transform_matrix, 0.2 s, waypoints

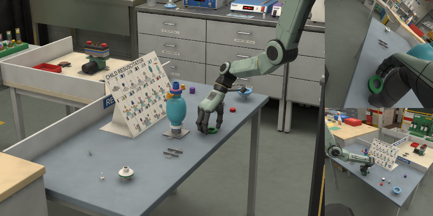R 476 56 20, 0 0 -100, 7 100 0, 62, tips 19 15 149, 31 97 150, 8 97 150, -13 48 80. Base. Camera -903 1617 994, 68 -62 -39, -68 -73 -2
matrix: -0.998 0.067 0.002 0.476 0.067 0.998 0.003 0.056 -0.002 0.003 -1.000 0.020; gripper: 0.062; thumb: 0.019 0.015 0.149; index: 0.031 0.097 0.150; middle: 0.008 0.097 0.150; ring: -0.013 0.048 0.080
base: 0.000 0.000 0.000

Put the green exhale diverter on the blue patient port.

matrix: -0.998 0.067 0.002 0.476 0.067 0.998 0.003 0.056 -0.001 0.003 -1.000 0.020; gripper: 0.053; thumb: 0.019 0.020 0.149; index: 0.031 0.092 0.150; middle: 0.008 0.092 0.150
